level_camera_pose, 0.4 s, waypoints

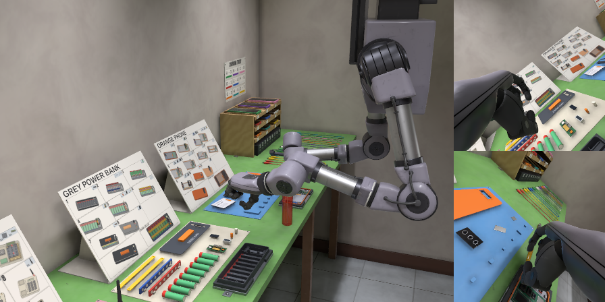R 257 719 1881, 1 100 0, 24 0 97, 10, tips 16 29 109, 22 64 110, 5 44 74, -11 40 66, -27 38 59. L 15 555 1285, -39 87 31, 68 50 -54, 10, tips 16 -29 108, 22 -64 110, 5 -43 74, -11 -40 66, -27 -37 59. Base. Camera 758, -1 30 96, 100 2 0
R564680720501600500524500597010t500500500i500500500m500500500r500500500l500500500 L504639571461587531568550446010t500500500i500500500m500500500r500500500l500500500 B500500500

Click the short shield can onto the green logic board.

R558680737501600500473500596011t500499500l500500501 L504639571461587531568550446011t500501500l500499500
